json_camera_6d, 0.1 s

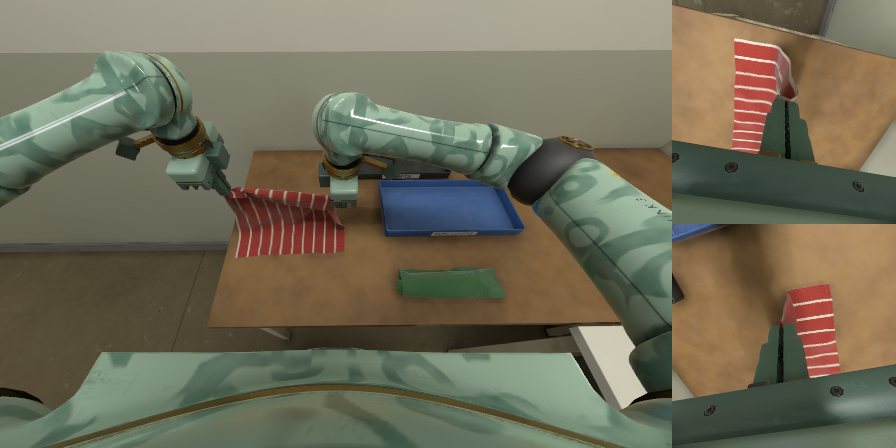R 16 -51 503, 2 43 90, 0 90 -43, 2. L -235 -75 467, 0 43 90, 0 -90 43, 2. Base. Head 0 58. Camera 545, 0 -53 -85
{"right": {"position": [0.016, -0.051, 0.503], "rotation": [1.000, -0.010, -0.016, 0.003, 0.905, -0.426], "gripper": 0.002}, "left": {"position": [-0.235, -0.075, 0.467], "rotation": [-1.000, -0.001, -0.003, 0.000, -0.901, 0.433], "gripper": 0.002}, "base": [0.000, 0.000, 0.000], "head": [0.002, 1.012]}

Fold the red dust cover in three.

{"right": {"position": [0.017, -0.057, 0.526], "rotation": [1.000, -0.011, -0.016, 0.003, 0.896, -0.443], "gripper": 0.000}, "left": {"position": [-0.236, -0.081, 0.493], "rotation": [-1.000, -0.001, -0.003, 0.000, -0.896, 0.445], "gripper": 0.002}, "base": [0.000, 0.000, 0.000], "head": [0.003, 1.012]}
